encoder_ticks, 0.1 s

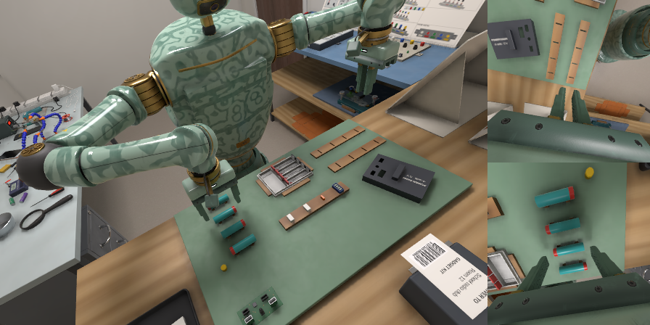R joints 112 51 -98 122 -119 104 -141, 444 -203 63, -1 0 -100, 0 -100 0, 80. L joints 115 63 -79 121 155 -133 19, 431 279 180, 0 -1 -100, -100 0 0, 14. Torso joints 210. Base. Camera 822 -239 533, -69 23 -68, 48 86 -20
3320,2627,932,3441,693,3228,442,80,3360,2765,1152,3424,3807,538,2266,14,210,0,0,2048

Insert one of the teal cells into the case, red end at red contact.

3315,2627,930,3440,690,3224,443,80,3360,2765,1152,3424,3806,538,2266,14,210,0,0,2048
